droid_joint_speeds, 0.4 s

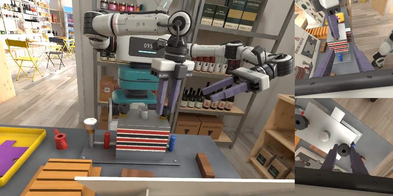R joints 104 6 -94 58 103 -96 37, 551 -31 1042, 0 0 -100, -26 97 0, 35. L joints 103 42 -109 62 -16 81 -90, 541 140 1095, -15 -85 -50, -98 18 0, 56. Torso joints 370. Base. Camera 955 -232 1265, -87 29 -39, 26 96 12

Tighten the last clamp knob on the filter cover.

[0.05, 0.00, -0.11, 0.00, 0.10, 0.05, 2.07, 1.00, 0.00, 0.00, 0.00, 0.00, 0.00, 0.00, 0.00, 0.57, 0.000, 0.000, 0.000, 0.000]
